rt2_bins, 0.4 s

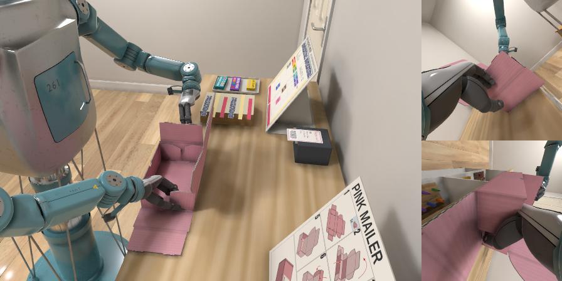R 453 -97 821, 77 6 -64, -6 100 2, 11, tips 15 32 123, 21 70 129, 4 45 124. L 432 163 904, 18 -50 -85, -4 86 -52, 42, tips 15 -19 124, 21 -75 125, 4 -77 125. Base. Camera 647 -760 1489, -12 82 -56, 99 15 1

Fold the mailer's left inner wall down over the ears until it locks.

0 128 128 128 128 128 128 255 128 128 128 128 128 128 128 128 128 135 100 118 128 115 134 142 128 128 128 128 128 128 128 129 128 128 128 128
